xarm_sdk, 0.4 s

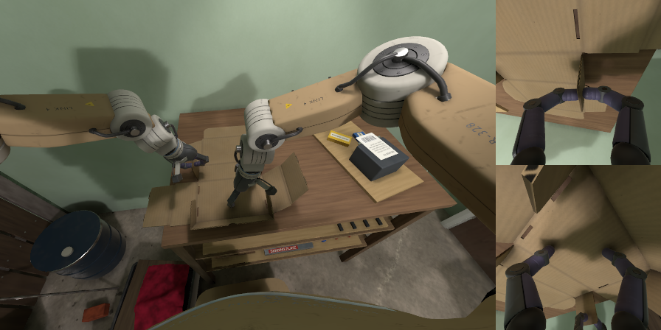R 406 -39 19, 14 14 -98, -69 72 0, 76, tips 0 -47 146, 0 46 146. L 522 101 43, 33 -23 -92, 10 97 -20, 0, tips 0 13 126, 0 -4 124. Base. Head -9 50. Camera 94 -11 542, 63 -9 -77, -15 -99 0
right.set_servo_cartesian([405.9, -38.6, 18.5, 179.8, 11.3, -136.1])
right.set_gripper_position(512)
right.move_thumb(0.0, -46.6, 146.3)
right.move_index(0.0, 46.1, 146.2)
left.set_servo_cartesian([521.8, 100.5, 42.6, -167.4, 19.9, 178.6])
left.set_gripper_position(2)
left.move_thumb(0.0, 13.3, 126.0)
left.move_index(0.0, -3.7, 124.0)
base.move(0.0, 0.0, 0.0)
head.move(-8.5, 50.5)

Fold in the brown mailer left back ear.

right.set_servo_cartesian([403.9, -40.2, 6.6, 180.2, 10.9, -135.9])
right.set_gripper_position(526)
right.move_thumb(0.0, -45.2, 146.9)
right.move_index(0.0, 48.7, 148.4)
left.set_servo_cartesian([523.5, 101.7, 41.9, -167.8, 20.1, 178.7])
left.set_gripper_position(115)
left.move_thumb(0.0, 15.2, 131.3)
left.move_index(0.0, -17.8, 132.4)
head.move(-8.4, 50.4)
